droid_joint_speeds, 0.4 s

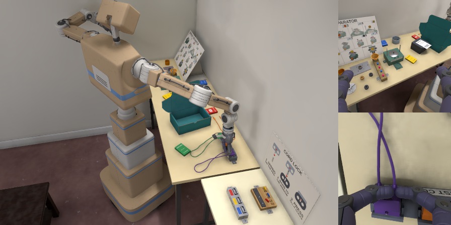R joints 71 76 -105 65 -63 0 24, 236 -665 30, -12 -14 -98, 52 84 -18, 1, tips 0 -9 129, 0 9 130. L joints 77 116 -64 113 -46 58 159, 284 420 395, 47 -75 -46, -82 -57 8, 126, tips 0 75 146, 0 -74 147. Torso joints 577. Base. Camera -646 -1243 1159, 49 60 -63, 76 -65 -3

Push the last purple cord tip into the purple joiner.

[-0.01, 0.06, 0.02, 0.12, 0.00, -0.04, 0.04, 1.00, 0.000, 0.000, 0.000, 0.000, 0.000, 0.000, 0.00, 0.00, 0.00, 0.00, 0.00, 0.00, 0.00, 0.00, 0.000, 0.000, 0.000, 0.000, 0.000, 0.000, 0.000, 0.000, 0.000, 0.000]
